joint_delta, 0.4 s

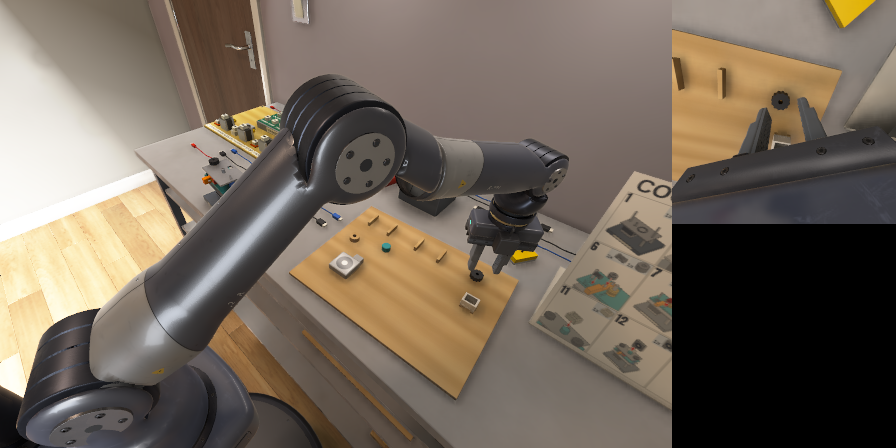R joints 30 58 46 0 76 -54, 594 -304 54, 0 0 -100, 41 -91 0, 36. Torso joints 438. Base. Camera 99 -297 522, 60 44 -67, 59 -81 0

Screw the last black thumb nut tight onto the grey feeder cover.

R498499503500498501500 B500500500
